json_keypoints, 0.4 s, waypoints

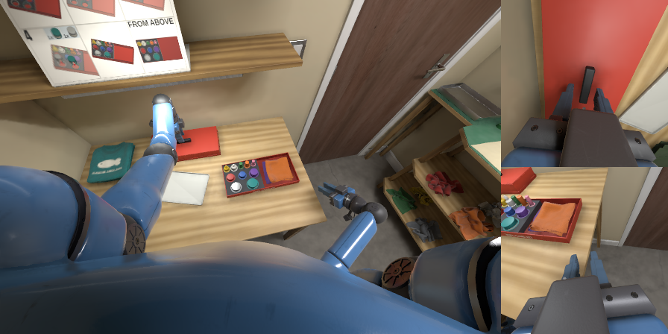R 455 -287 72, 63 52 -58, 64 -77 0, 24. L 644 470 89, 0 0 -100, -95 -33 0, 40. Base. Camera 97 9 796, 50 7 -86, 14 -99 0
{"right": {"points": [379.5, -349.5, 141.8, 440.4, -269.6, 72.5, 468.9, -303.6, 72.5]}, "left": {"points": [643.4, 469.7, 208.7, 615.1, 459.7, 88.6, 672.1, 479.4, 88.7]}, "base": [0.0, 0.0, 0.000]}

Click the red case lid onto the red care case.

{"left": {"points": [642.2, 465.2, 179.8, 613.9, 455.2, 59.7, 671.0, 474.9, 59.8]}, "base": [0.0, -0.2, 0.000]}
